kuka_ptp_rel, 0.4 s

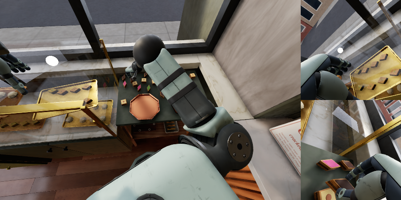R joints 115 -12 -29 79 -41 5 -6, 629 -180 64, 2 -1 -100, 89 46 2, 10, tips 13 23 104, 13 55 105, 5 37 58, -9 35 51. L joints 163 30 54 105 66 -26 -19, 471 167 393, 0 0 -100, -100 0 0, 81, tips 13 10 103, 18 -89 104, 3 -89 105, -11 -90 102. Torso joints 838. Base. Head -30 58. Camera 115 -34 617, 46 -26 -85, -50 -87 0

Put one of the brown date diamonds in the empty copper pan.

R: PTP_REL {A1 2.58, A2 -1.29, A3 -2.21, A4 10.07, A5 -12.36, A6 1.66, A7 -18.82}
R: GRIP(0.0)
L: PTP_REL {A1 -0.04, A2 -0.04, A3 -0.01, A4 -0.05, A5 -0.02, A6 0.01, A7 -0.01}
